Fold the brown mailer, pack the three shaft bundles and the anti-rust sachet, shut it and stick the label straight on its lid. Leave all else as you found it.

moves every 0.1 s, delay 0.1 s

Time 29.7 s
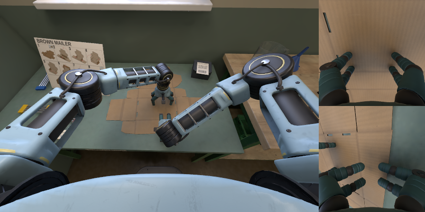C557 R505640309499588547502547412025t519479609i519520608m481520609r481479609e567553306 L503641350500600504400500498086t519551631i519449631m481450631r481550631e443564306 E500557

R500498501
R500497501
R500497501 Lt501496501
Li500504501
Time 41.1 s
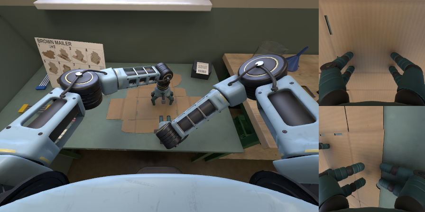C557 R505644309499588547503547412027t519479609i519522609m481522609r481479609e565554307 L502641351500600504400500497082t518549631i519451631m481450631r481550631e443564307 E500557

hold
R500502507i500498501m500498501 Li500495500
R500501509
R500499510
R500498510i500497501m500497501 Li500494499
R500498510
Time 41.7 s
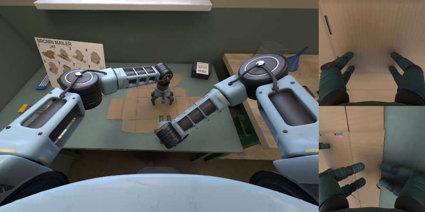C557 R505644309499589546503546411028t519479609i519523610m481523610r481479609e565553308 L503641351500600504400500498082t519549631i519451631m481450631r481550631e443564307 E500557

R500499509i500495500m500495500 Lt501503500
R500499509i500493499m500493499
R500498509i500492498m500492498 Li500494500
R500497509i500491497m500491497 Li500493500
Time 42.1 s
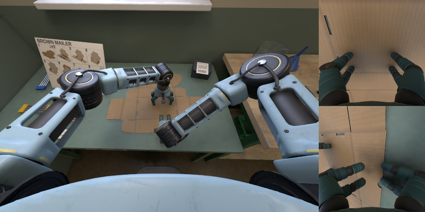C557 R505643309499589546503546411030t519479609i519525612m481525612r481479609e566553307 L502641351500600504400500498082t519549631i519451631m481450631r481550631e444564307 E500557

R500498509i500490496m500490496 Lt501503501
R500498509i500489495m500489495
R500498510i500488494m500488495 Lt501504501
R499497509m500488495 Lt501503500
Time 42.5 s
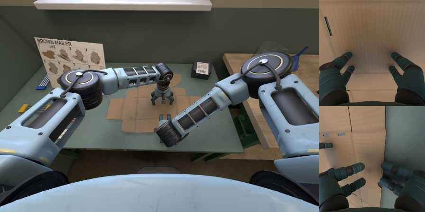C557 R505642309499589546503546411029t519479609i519524611m481524611r481479609e566552307 L502641351499600504400499498085t518550631i519449631m481450631r481550631e444564307 E500557

Ri500489494m500488494
R499498509i500490495 Li500499500m500502500r500498500
R499497510i500490495m500489495 Lt500496500i500508501m500508501r500493501
Lt500492501i500513501m500512501r500489501
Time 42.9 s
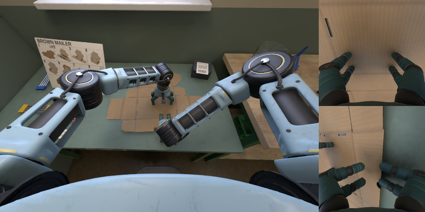C557 R505641310499589546503546411026t519479609i519521609m481521609r481479609e566552307 L502641351499600505400500498088t518552631i519448631m481451631r481549631e444564307 E500557

Lt500493501i500512501m500508501r500493501
R500499510 Lt501494501i500509501m500502500r500498500
R500498510 Lt501495501i500507501m500499500r500501500
R500497510 Lt501496501i500505501m500498500r500503500
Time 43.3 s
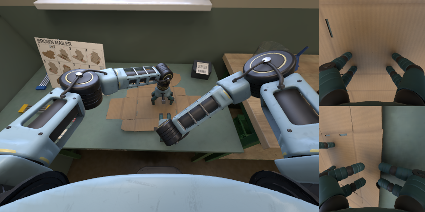C557 R505640310499589546503546412024t519479609i519520608m481520608r481479609e567551307 L502641352500600505400500498087t517552631i519449630m481456632r481543632e443564307 E500557

Ri500492497m500491497 Lm500497500
R499499510 Lt501497501i500504501r500504500
R499498510i500493498 Lm500496500
R499498511m500492498
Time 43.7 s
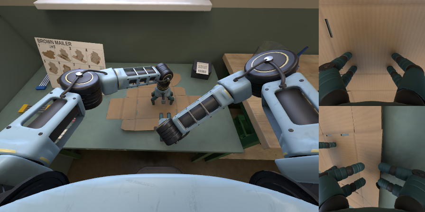C557 R505640310499589546503546412024t519479609i519519608m481520608r481479609e567551307 L502641352499600505400500498087t517551631i519448630m481456632r481546632e443564307 E500557

Li500503501r500502500
R500499510m500492498
R500498511i500494498
R500498511m500492498 Lt502498501
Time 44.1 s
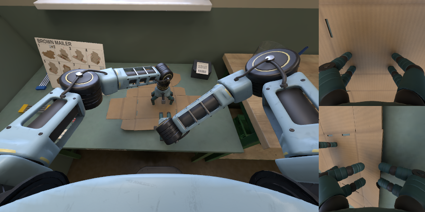C557 R505639310498589546503547412024t519479609i519520609m481520609r481479609e567550307 L502641352499600505400500498087t517551631i519448630m481453632r481548632e444564307 E500557

Lm500499500
R500499510i500494498
R500498511
hold
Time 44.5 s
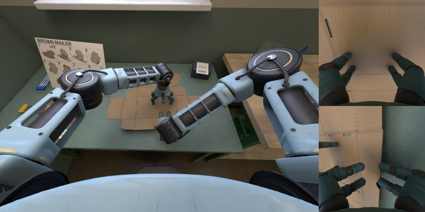C557 R505638311498589546503546411024t519479609i519520609m481520609r481479609e568549307 L502641352499600505400500498087t517551631i519448630m481452632r481548632e444564307 E500557

hold
R500498511m500493498
R500495514i500495499
R499490517
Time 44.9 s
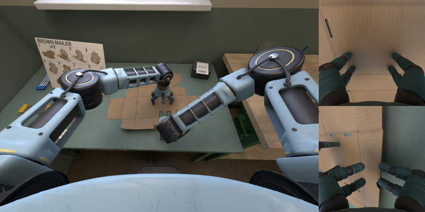C557 R505637311498589546503546411024t519479609i519520609m481520609r481479609e568549307 L502641352499600505400500498087t517551631i519448630m481452632r481548632e444564307 E500557

R499487520
R499489520
R500494516
Ri500497501m500495500
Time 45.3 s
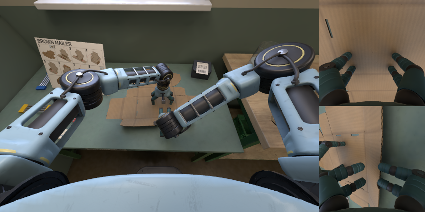C557 R505632315498589546503546412021t519479609i519517606m481517606r481479609e570546307 L502641352499600505400500498087t517552631i519449630m481452632r481548632e443564307 E500557

Ri500499502m500497502
R500503508i500501503m500499503
Ri500503504
R500504506i500504504m500501504e495499500
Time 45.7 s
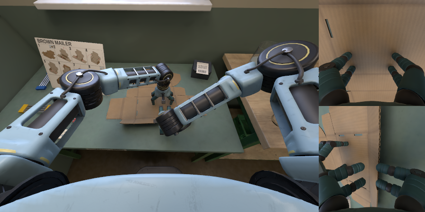C557 R505631315498588547503547412020t519479609i519515606m481516606r481479609e570545307 L502641352499600505400500498087t517552631i519449630m481452632r481548632e444564307 E500557

R500504495i500505505m500502505
R501506482i500505505m500502505
R501514476i500505504m500502504
R501522474i500502501m500502501
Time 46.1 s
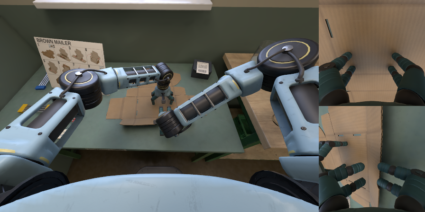C557 R505632310499588547502547412025t519479609i519520611m481519611r481479609e568545306 L503640351500600504400500498087t518552631i519449630m481452631r481548632e443563306 E500557

R500529479i500501499m500502499
R500531487500499500500i500500498m500501498 L499511498
R500524493 L498506499
L498500501
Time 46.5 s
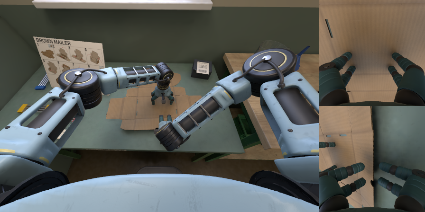C557 R505640305499588547503547412025t519479609i519521610m481520610r481479609e565553307 L503640351499600504400500498087t518552631i519449630m481452631r481548632e443563306 E500557

L498494502
R500501499 L496489503
L485488500t500497500i500504501m500501500r500499500
L472491497t500500499i500499500m500498499r500502499
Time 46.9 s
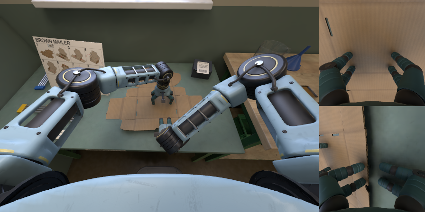C557 R506643304498588547503547412025t519479609i519521609m481520609r481479609e564553306 L501638351500600505400500498082t519549631i519451631m481452632r481548632e441561305 E500557

L462496494500499500500t500501500i500499500
L457499493m500498500
L456500493r500501500
L458501493
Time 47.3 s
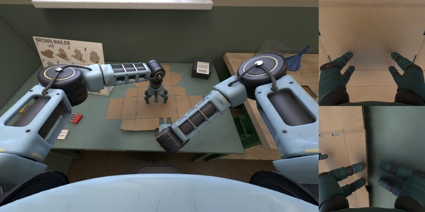C557 R506643304498588547503547412025t519479609i519521609m481520609r481479609e565554306 L490637349500600505400500497084t519550631i519451631m481450631r481550631e428560305 E500557

L470505494
L483510496
L494514498
L499515499
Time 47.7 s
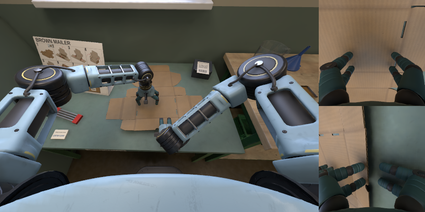C557 R506643304499588547503547412025t519479609i519521609m481520609r481479609e565554306 L481639348500600505400500497084t519550631i519450631m481450631r481550631e422560303 E500557

L500511499
hold
Li500499500
hold
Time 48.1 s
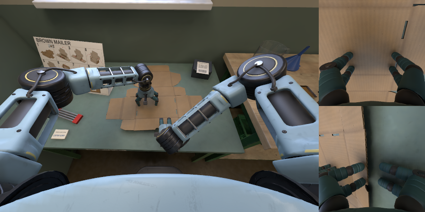C557 R506643304498588547503547412025t519479609i519521609m481520609r481479609e564554307 L481640349500600504400500497084t519551631i519451631m481450631r481550631e422561304 E500557

Lt499499500
hold
R500500504 Li500499501
R499500511e500494500
R499500518 Lt500499501
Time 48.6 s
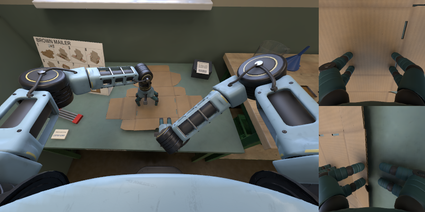C557 R506643305499588547503547412025t519479609i519521609m481520609r481479609e565553307 L481640349500600504400500496084t518550631i519450631m481450631r481550631e422561304 E500557

R499500523
R502491525 Li500498501
R505475527 Lt500498501
R507464532
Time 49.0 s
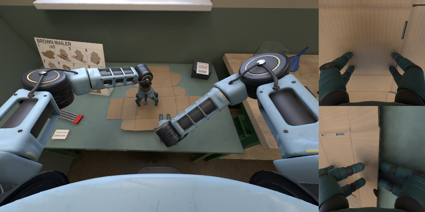C557 R506641313499588547503547412026t519479609i519521609m481520609r481479609e567551306 L481641349500600504400500497084t519550631i519450631m481450631r481550631e423561304 E500557

R507462540e521470494
R507471548i500499500e517474494
R506483556i500498499
R507498556i500497499m500497498
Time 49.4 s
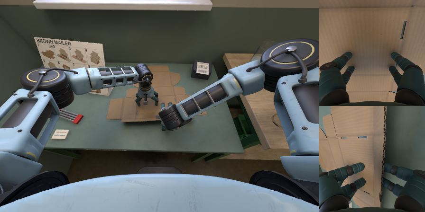C557 R508631324498588547503547412027t519479609i519523610m481523610r481479609e573542305 L481640349500600504400500496085t519550631i519449631m481450631r481550631e422561304 E500557

R508511550
R508515537i500497499m500496498 Li500501500
R506512522 Lt499500500
R503507511
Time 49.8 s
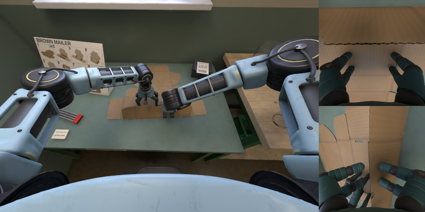C557 R510633339499588547503547412025t519479609i519520609m481521608r481479609e574544305 L481640349499600504400500496085t519550631i519449631m481450631r481550631e423561304 E500557

Rm500498500 Li500501500
Li500502500
Rm500498501
Ri500499501 Li500502501
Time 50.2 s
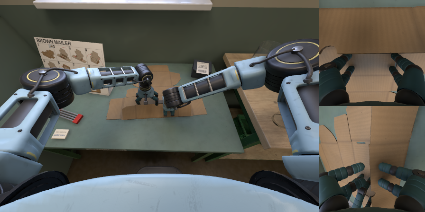C557 R510634340498588547503547412024t519479609i519520608m481520608r481479609e574544305 L481640349499600504400499496085t518550631i519449630m481450631r481550631e423561305 E500557

R502499502 L500508499t501500500
R507486498500499499500m500499502 Li500503501
R512471494500496499500i500500501e518477492
R517462495500489499500e529469486 Li500503501
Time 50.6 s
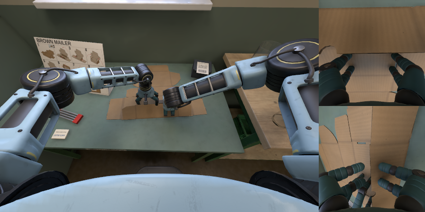C557 R511632340498588547504547412024t519479609i519519609m481520609r481479609e577541304 L481640349500600504400500497085t518550631i519449631m481450631r481550631e423561304 E500557

R519461499500483500500i500501500 Lt500499501
R519470506500479500500 Li500503502
R518479511499477500500m500501500
R518488515499476499500e530496483
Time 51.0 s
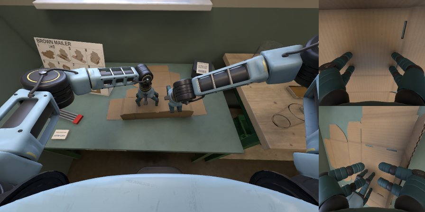C557 R517621340490588546520547414025t519479609i519520609m481519610r481479609e587534298 L481641349500600504400500497085t519551631i519450631m481450631r481550631e422561304 E500557

R519494517499476499500e530505484 L499507499t500498501
R519498517500476499500e529513485 L499499502501498500500i500503501
R519500517500476499500e526515486 L499491504
R519501517500476499500 L500489503501505500500
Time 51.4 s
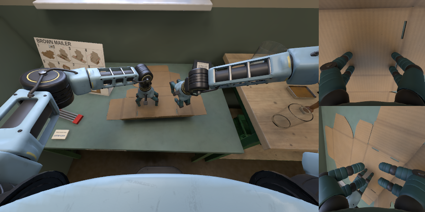C557 R522619345479589541543546422025t519479609i519520609m481520610r481479609e597536292 L481641349500600504400500496084t519550631i519450632m481450631r481550631e422561304 E500557

R519500516500475500500 L503490500501514500500i500501500
R519500516500475500500 L505494496501521501500t500501500i500499499
R519499516500475500500 L506498495500524501500t500501499i500498499
R518500517500476500500 L507499495500525501500
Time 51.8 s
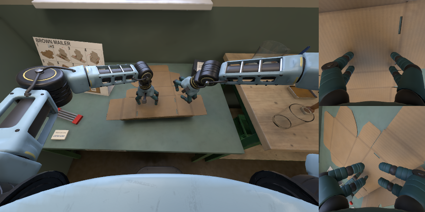C557 R529619350469589533563545436025t519479609i519520609m481520610r481479609e602539289 L482638349500600505401500511082t519549632i519451632m481450631r481550631e422560304 E500557

R517501518500476500500 L507500495499525500500
R516503518500476499500 L506500495499525500500
R514505518500475499500 L506500494499525500500
R511509520500475500500 L506500494500525501500
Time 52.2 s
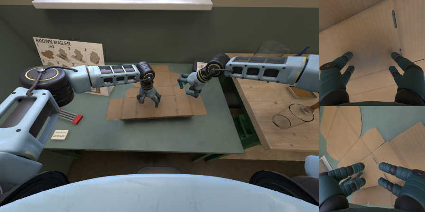C557 R534620355462590523577544455025t519479609i519520609m481520610r481479609e602544289 L484638347501600504408499538084t519550631i519450631m481450631r481550631e423560304 E500557

R508513522500475500500 L506500494500525501500
R505517523500476500500 L506500495500526501500
R503519524501476500500 L506500495499526500500
R501522525501476500500 L506499495499525500500
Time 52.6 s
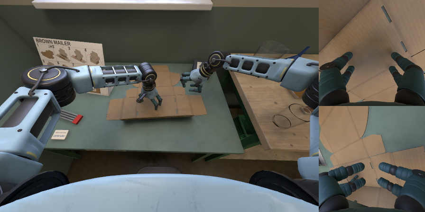C557 R537624363458590511587544477025t519479609i519520609m481520610r481479609e596551294 L486638346501600503422498563084t519550631i519450631m481450631r481550631e425560304 E500557

R501524524501476500500 L506499495499525500500
R500531521501480499500 L506499495499525501500
R500537516501484499500 L506500495499525501500
R499537509501490499500 L506500495499525501500
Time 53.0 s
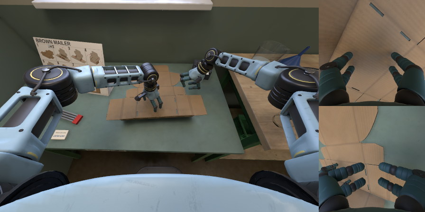C557 R537632370456590500590544500025t519479609i519520609m481520610r481479609e581561301 L488638344501600502443499582084t519550631i519450631m481450631r481550631e426560304 E500557

R499532503 L506500494500525500500
R499524499 L506499494500525500500
R499518498 L506499494500525500500e507496502
R499511498 L506499495499525501500e508498501
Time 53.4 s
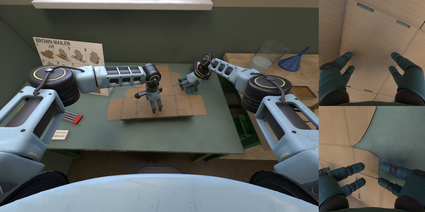C557 R537643372456590497590544506025t519479609i519520609m481520610r481479609e573568302 L491638343501600501468499595084t519550631i519450631m481450631r481550631e428560304 E500557

L506501495499524501500e508499501
L504505496499517500500
Rm500501500 L502511498500510500500
Ri500501501m500502501 L500515499
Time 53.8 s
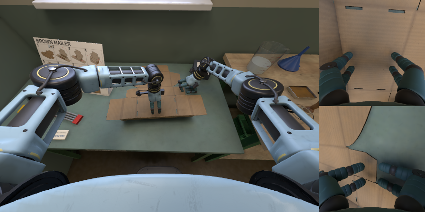C557 R537645372457590498590543506024t519479609i519520608m481519608r481479609e571569302 L492639342500600500492500600084t519550631i519450631m481450631r481550631e430560305 E500557

R498500498 L499516499
R496500498 L499511499
R492500498i500502501m500502501 L499510499
R490500499m500502501
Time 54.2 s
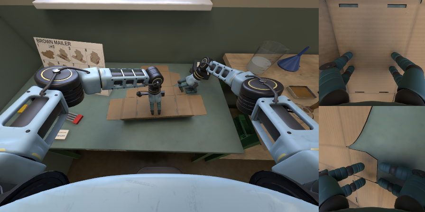C557 R537645373457590498590543506025t519479609i519520609m481520609r481479609e571569303 L493641343500600500494500600084t519550631i519450631m481450631r481551631e430561306 E500557

R489501499
R492501500i500501501 Lt500500501m500501500
hold
Rm500500501
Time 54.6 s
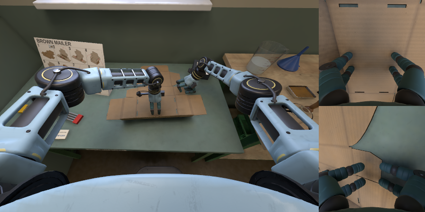C557 R535645373457590498590543506027t519479609i519522609m481522609r481479609e570569304 L492641343500600500494500600084t519550631i519450631m481449631r481550631e430561306 E500557

Ri500499501m500500502 Lr500499501
Rm500499502
Ri500498501
R495501499
R496500500m500498501
R496499500i500497501m500498501 Lm500502501
